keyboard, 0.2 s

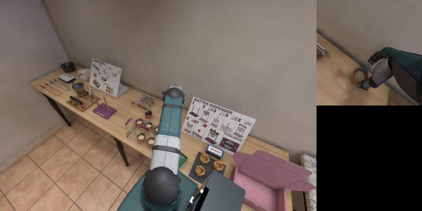R 118 820 873, -20 98 9, 44 1 90, 72, tips 15 3 124, 21 90 126, 4 90 126. Base. Head -52 45. Camera 935, 0 71 71, 100 0 0

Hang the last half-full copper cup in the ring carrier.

> d3 f5 w6 q1
